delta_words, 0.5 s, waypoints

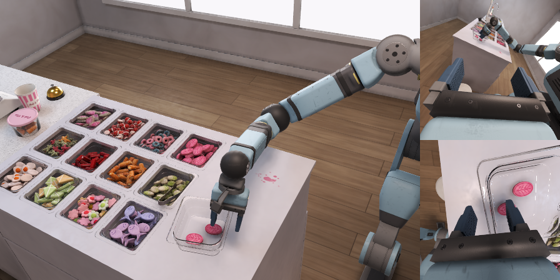R -26 890 725, -19 93 -32, -96 -12 25, 58. L 599 694 445, -89 7 45, 42 -25 87, 94. Camera 966, -5 63 77, 100 8 0

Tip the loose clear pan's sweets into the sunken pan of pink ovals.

R right 1 down 25 tipaway 0 L right 0
